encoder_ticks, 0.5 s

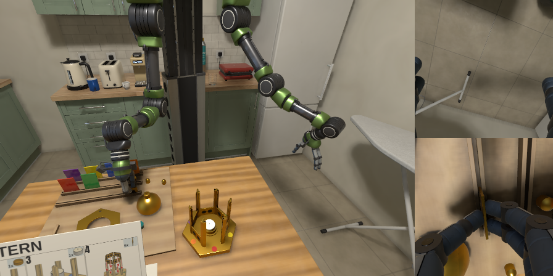R joints 35 1 105 12 -73 160, 449 -453 906, -9 2 -100, -96 25 9, 0, tips 0 -7 146, 12 8 147, -12 8 147. L joints 18 37 40 -13 -116 -19, 568 399 839, 0 0 -100, -100 0 0, 126, tips 0 75 145, 12 -74 147, -12 -74 147. Torso joints 707. Base. Camera 1056 -428 1484, -75 38 -54, 45 89 1
2442,2063,3244,2181,1214,3868,0,0,-7,146,12,8,147,-12,8,147,2250,2473,2506,1904,732,1828,126,0,75,145,12,-74,147,-12,-74,147,707,0,0,2048

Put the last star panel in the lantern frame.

2440,2076,3278,2190,1163,3858,0,0,9,137,12,-5,141,-12,-5,141,2250,2473,2506,1904,732,1828,126,0,75,145,12,-74,147,-12,-74,147,707,0,0,2048
